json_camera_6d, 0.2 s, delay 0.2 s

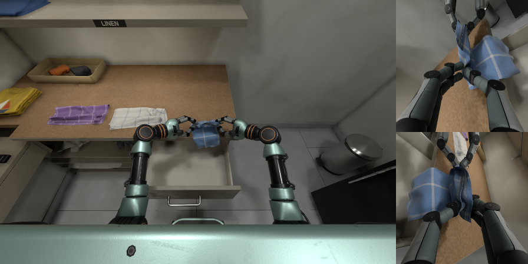R 93 -36 701, -75 -23 63, 0 -94 -34, 0, tips 0 -5 146, 12 4 147, -12 4 147. L -21 -37 704, 79 -21 58, 0 94 34, 0, tips 0 11 146, 12 -4 147, -12 -5 147. Base. Head 0 55. Camera 1425, 0 -57 -82
{"right": {"position": [0.093, -0.036, 0.701], "rotation": [-0.667, 0.257, -0.699, -0.001, -0.939, -0.344], "gripper": 0.000, "thumb": [0.000, -0.005, 0.146], "index": [0.012, 0.004, 0.147], "middle": [-0.012, 0.004, 0.147]}, "left": {"position": [-0.021, -0.037, 0.704], "rotation": [0.617, 0.265, -0.741, 0.005, 0.940, 0.340], "gripper": 0.000, "thumb": [0.000, 0.011, 0.146], "index": [0.012, -0.004, 0.147], "middle": [-0.012, -0.005, 0.147]}, "base": [0.000, 0.000, 0.000], "head": [-0.001, 0.959]}

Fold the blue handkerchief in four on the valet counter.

{"right": {"position": [0.093, -0.018, 0.700], "rotation": [-0.665, 0.259, -0.700, -0.001, -0.938, -0.346], "gripper": 0.000, "thumb": [0.000, 0.021, 0.130], "index": [0.012, -0.016, 0.136], "middle": [-0.012, -0.018, 0.135]}, "left": {"position": [-0.022, -0.018, 0.702], "rotation": [0.617, 0.267, -0.740, 0.003, 0.940, 0.341], "gripper": 0.001, "thumb": [0.000, -0.017, 0.130], "index": [0.012, 0.018, 0.135], "middle": [-0.012, 0.017, 0.135]}, "base": [0.000, 0.000, 0.000], "head": [-0.001, 0.956]}
